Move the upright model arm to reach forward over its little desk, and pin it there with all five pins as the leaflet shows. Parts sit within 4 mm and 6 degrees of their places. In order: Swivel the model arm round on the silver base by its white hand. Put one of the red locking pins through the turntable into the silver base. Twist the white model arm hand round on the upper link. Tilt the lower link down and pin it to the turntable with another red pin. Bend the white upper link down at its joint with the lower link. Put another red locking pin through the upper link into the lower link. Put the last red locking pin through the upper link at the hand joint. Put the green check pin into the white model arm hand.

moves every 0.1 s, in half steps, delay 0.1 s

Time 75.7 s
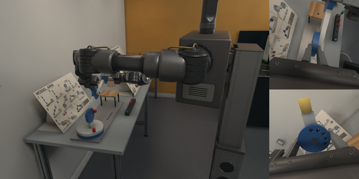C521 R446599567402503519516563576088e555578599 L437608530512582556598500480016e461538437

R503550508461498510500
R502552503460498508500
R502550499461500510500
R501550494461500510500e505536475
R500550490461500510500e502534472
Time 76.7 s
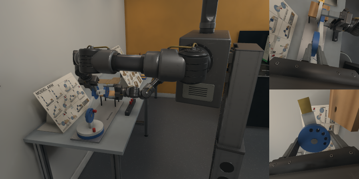C521 R446627567402501517503599514088e560598587 L437608530512582556598500480016e461538437

R498518487485500506500
R499508491492500503500
hold
hold
hold
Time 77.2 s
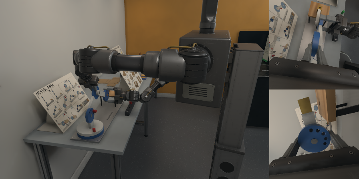C521 R445631565402500517501600500088e560602582 L437608530512582556598500480016e461538437

R501496497501500502516
hold
hold
hold
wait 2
R508498497502500499500
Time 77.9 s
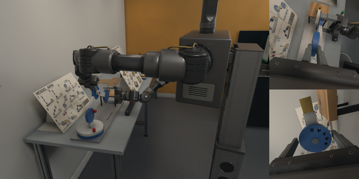C521 R445631565402500517500600501104e560602582 L437608530512582556598500480016e461538437

R518498495503500498500
R534494493510498493500
R554492490523496484500
R568488490541494475480e533460562
R576486491556488464500e531442571
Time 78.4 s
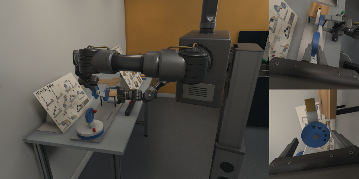C521 R452630564401504516506599509104e564600587 L437608530512582556598500480016e461538437

R578488497566482458460e535428576
R581490505570478454473e538420576
R582498514572472453465
R581506522572466453500
R575518531569460455490
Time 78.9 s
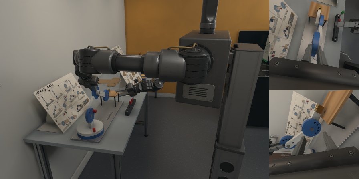C521 R472628564406532511532572562046e573583605 L437608530512582556598500480016e461538437

R571532536566456455500
R564548536561454458500e520424532
R555560535556454462500
R540568531543460468500
R526570524530472477500
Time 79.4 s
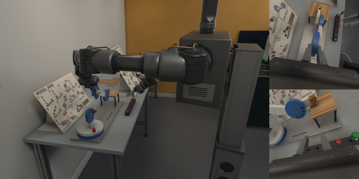C521 R489637572420560504516515597036e580564615 L437608530512582556598500480016e461538437

R510562515515484487500
R503550508
R498536504502498499500
R497522499
R497510499
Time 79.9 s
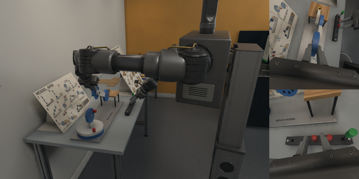C521 R491652576427568502503500600036e578566614 L437607530512582556598500480016e461538437

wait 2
R502498499
hold
R502498499500500500489
hold
R502500499499500498464
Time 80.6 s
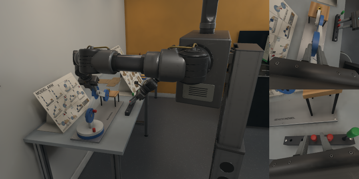C521 R491654576427568502503500600029e578567614 L437607530512582556598500480016e461538437

hold
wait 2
R501498497
R501490497
R501478497500502500500
R499460496493508500500e503476508
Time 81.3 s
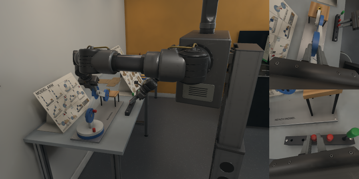C521 R491653576427569502503500600017e578567614 L437607530512582556598500480016e461538437

R497446492481518501500e502466511
R491438480458536502500
R486438469438554501500
R482444459421570501500
R478448454412578499500
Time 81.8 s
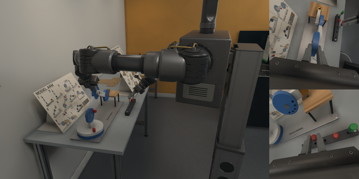C521 R489639572427569501532533589017e578561616 L437607530512582556598500480016e461538437

R474456448407582498500e462492490
R470458445407584498500e453496484
R468462442408586497500e446500481
R468464442407584496500e445502477
R463466443407584496500
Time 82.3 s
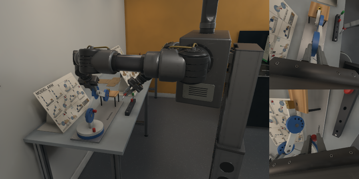C521 R482628558428569498569572500017e569560613 L437607530512582556598500480016e461538437

R463468443407586496500
R460472442407586496500
R457474444406584494500
R454478447408584493500e444512461
R450480452409584492500e445512458
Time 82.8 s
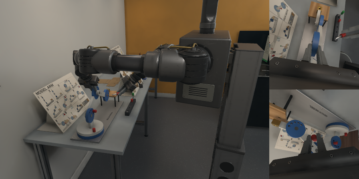C521 R471621544428570495534528410017e555563605 L437607530512582556598500480016e461538437

R447482458421574494500
R447488466433562495500
R458492478456540496500
R472496488476522497500
R485496496490510500500
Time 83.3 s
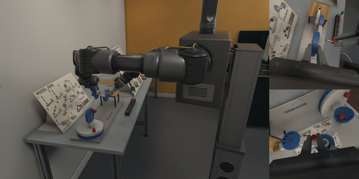C521 R459618536429570493483473405017e544568595 L437607530512582556598500480016e461538437

hold
hold
hold
R499498498
R494498499
R491498501498500501500
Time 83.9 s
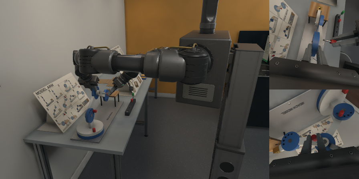C521 R458618536429570493480470407017e543568594 L437607530512582556598500480016e461538437

R489498502
R491498501
R491498501
R488498501
R488498501
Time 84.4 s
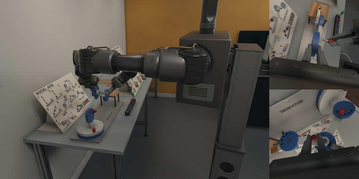C521 R455618536429570492480469407017e543568593 L437607530512582556598500480016e461538437

R490498500
R491500501
R491500501
R491498501
R490498500
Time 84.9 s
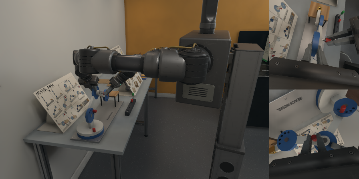C521 R452618537429570492480469407017e542568593 L437607530512582556598500480016e461538437

R488498501
R489498502
R491498501e496490501
R491500501
R490498500
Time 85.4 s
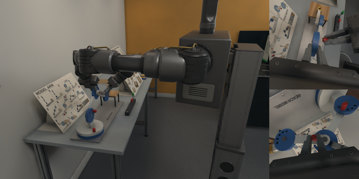C521 R449618537429570492480469407017e540567592 L437607530512582556598500480016e461538437

R493500500
hold
L501496497
hold
hold
R500498500500500500515
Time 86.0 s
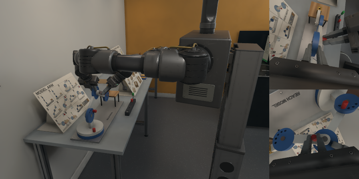C521 R448618538429570492480469407017e540567591 L437607530512582556598500480016e461538437

hold
hold
hold
R508500497
R516500499
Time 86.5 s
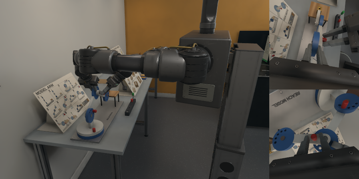C521 R448618538429570492480469407032e540567591 L437607530512582556598500480016e461538437

R532500505506494501500
R550500512516486501500
R562502520531472503500
R565506531551454507500
R563510539568438507500
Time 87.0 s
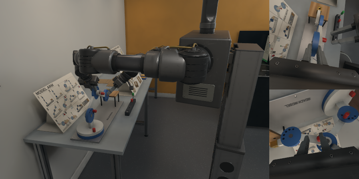C521 R459618541428569493495484401032e545566597 L437607530512582556598500480016e461538437

R560514546579430506500e547470543
R558514550587424506503e549470539
R556518554588422505500e554472540
R552520554585422505500
R550522555587420503500
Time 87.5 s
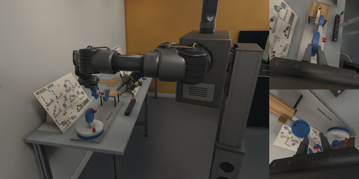C521 R474622554428569497552551432035e558560608 L437607530512582556598500480016e461538437

R547522555587422503500
R545526559590422504500
R544528557589422502500
R542532558588420501500e557494519
R538534556589420499500e550494517
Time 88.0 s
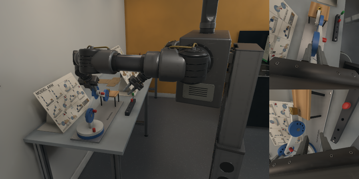C521 R485629568428569500566569528035e574558615 L437607530512582556598500480016e461538437

R534538557589422499500e542498512
R532544553587424499500e536506507
R528550551581428498500e529510504
R521554541568440497500e514514500
R513558533550458499500e502520496
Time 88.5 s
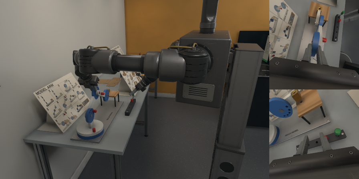C521 R493641583427569503522519596035e585558618 L437607530512582556598500480016e461538437

R505556521529474500500
R499548513
R497534507503498501500
R498522501
R499512498
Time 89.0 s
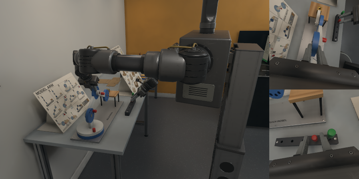C521 R494653587427568504506501600035e583564616 L437607530512582556598500480016e461538437

hold
hold
hold
R500498500502500499491
R501496502503500501466
hold
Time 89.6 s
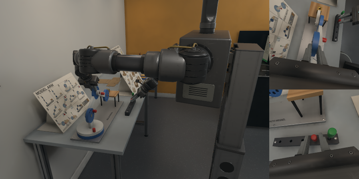C521 R493654587427568505507500600022e583565616 L437607530512582556598500480016e461538437

R502498499500500500500
hold
hold
R500490500
R502478499
R501464497493506500500
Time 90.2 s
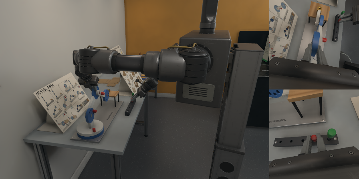C521 R493652587427568505507500600017e583564616 L437607530512582556598500480016e461538437

R499454496481516501500
R496450491458536502500
R491452487436554502500
R488458482422568503500e502488503
R483462478413578501500e493492500
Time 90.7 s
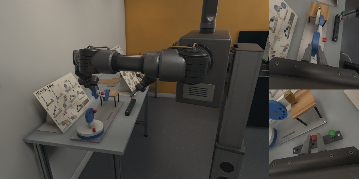C521 R492641585427568503535533588017e586560618 L437607530512582556598500480016e461538437

R476468473409582502500e484496499
R471474469406582501500
R469478465405582499500
R467482467408582497500
R464488469408582497500
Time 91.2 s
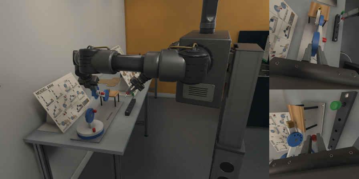C521 R485634578428569499569572499017e583560617 L437607530512582556598500480016e461538437

R462490470408582497500
R462492473407584496500e468518485
R460494474407584496500e467518484
R457496476409582494500
R456498479411580493500
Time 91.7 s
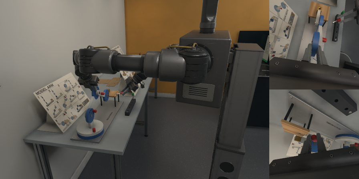C521 R475633571428569496534529410017e575565613 L437607530512582556598500480016e461538437

R458498485419572492500
R460500488432562493500
R468500493456542496500
R479500497476524500500
R490500500
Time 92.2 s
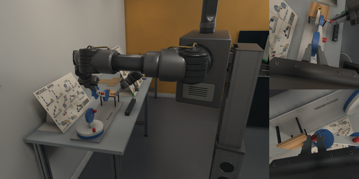C521 R465633568429570493483473405017e568572608 L437607530512582556598500480016e461538437

R499500498497502499500
R501498497
hold
hold
R500500500
R496500501e496496501
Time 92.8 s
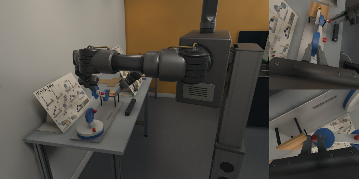C521 R465633568429570493481470406017e567572608 L437607530512582556598500480016e461538437

R491500501498500501500e492494498
R488498501
R488496501
R488498501
R489498502
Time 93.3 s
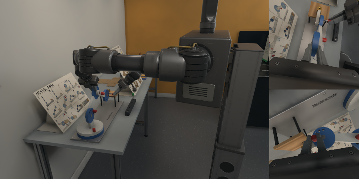C521 R462633569428569492481469407017e565571607 L437607530512582556598500480016e461538437

R489498502
R488498501
R488498501
R488498501
R491498501
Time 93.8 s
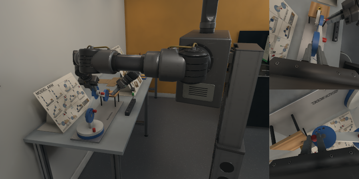C521 R459633570429570492481470407017e563571606 L437607530512582556598500480016e461538437

R491498501
R489498502
R488498501
R490498500
R490498500
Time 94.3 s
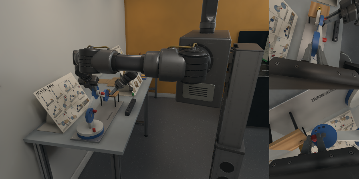C521 R456633570429570492481469407017e561571605 L437607530512582556598500480016e461538437

R488498501
R491498501
hold
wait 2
R502498499500500500515
hold
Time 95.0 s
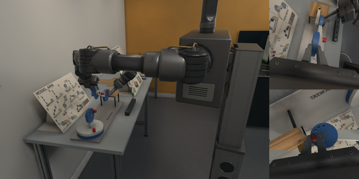C521 R454633571429570492481469407017e559572604 L437607530512582556598500480016e461538437

hold
hold
hold
hold
R504498499
R512498499
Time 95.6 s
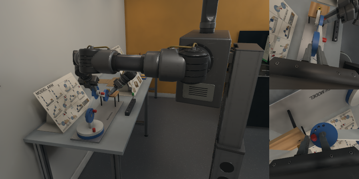C521 R454633570429570492481469407032e559571604 L437607530512582556598500480016e461538437

R525496497506496501500
R539494500516488501500
R548490503531472503500
R553488510549454505500
R552488513568438507500e535462530
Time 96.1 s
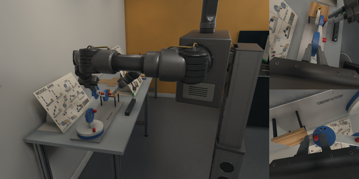C521 R463631571428570493494484401032e565570607 L437607530512582556598500480016e461538437

R553488517579428506500
R552490523585424507503
R551492525587422506500
R551492528587422503500
R548492530587422503500e538464520
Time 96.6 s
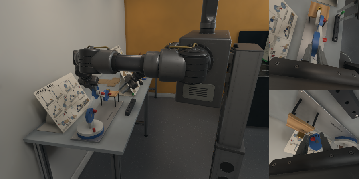C521 R476629577428569496552551432035e575561614 L437607530512582556598500480016e461538437

R546494532587422503500
R545496534589422502500
R545500537590420501500
R543504538588422501500
R540508538588422501500
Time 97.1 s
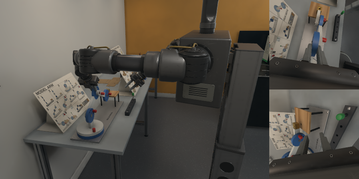C521 R488628586428569500566569529035e586554619 L437607530512582556598500480016e461538437

R538514537589422499500
R532522536585424497500e528492505
R526530535581428498500e518498502
R518538529569440499500e507506500
R511544519549458498500
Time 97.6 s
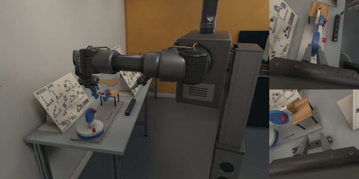C521 R496634595427568504522518596035e594552620 L437607530512582556598500480016e461538437

R502544513529476500500
R497540507
R497532502504496499500
R497520499
R499512498
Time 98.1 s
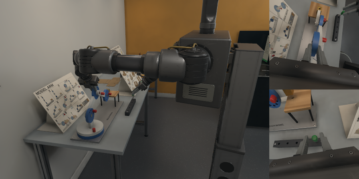C521 R496644598427568505506500600035e592557619 L437607530512582556598500480016e461538437

hold
hold
R500498500
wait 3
R502498499500500500491
R502496499498500501466
hold
hold
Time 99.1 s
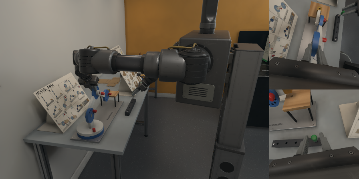C521 R496645598427568504506500600026e591558619 L437607530512582556598500480016e461538437

hold
R499498498
R499490498
R499478498
R499456498
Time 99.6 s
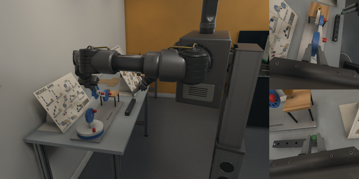C521 R496644598427568504506501600016e592558619 L437607530512582556598500480016e461538437

R496436498
R484412494500498500500
R470398489e492446506
R450394483500496500500e470444501
R432400479500496500500e446446496 L501496497
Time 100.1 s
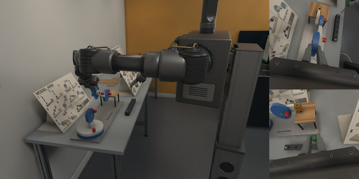C521 R491624597427568504505500600016e594549621 L437607530512582556598500480016e461538437

R414416474500496500500
R401428473
R390446471502496499500
R386462471
R390484471500496500500
